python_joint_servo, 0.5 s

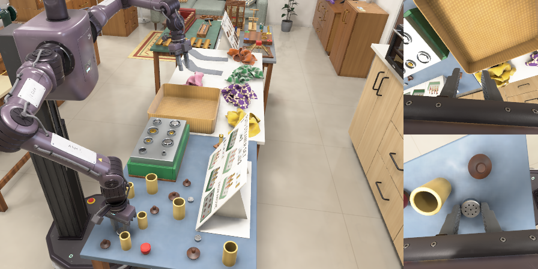R joints 86 86 -132 106 -45 -12 39, 290 -435 20, 0 0 -100, -91 40 0, 35. L joints 123 70 -118 110 -74 12 90, 483 306 307, 20 -17 -96, 66 76 0, 36. Torso joints 800. Base. Camera 537 -1143 937, 2 81 -58, 100 -1 3
right.servo_j([1.503, 1.507, -2.312, 1.854, -0.782, -0.207, 0.679])
right.gripper.move(0.035)
left.servo_j([2.149, 1.222, -2.057, 1.924, -1.292, 0.204, 1.566])
left.gripper.move(0.036)
torso.move(0.800)
base.move(0.000, 0.000, 0.000)

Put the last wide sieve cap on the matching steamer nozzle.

right.servo_j([1.547, 1.577, -2.260, 1.916, -0.887, -0.221, 0.658])
right.gripper.move(0.031)
left.servo_j([2.150, 1.224, -2.056, 1.925, -1.293, 0.204, 1.566])
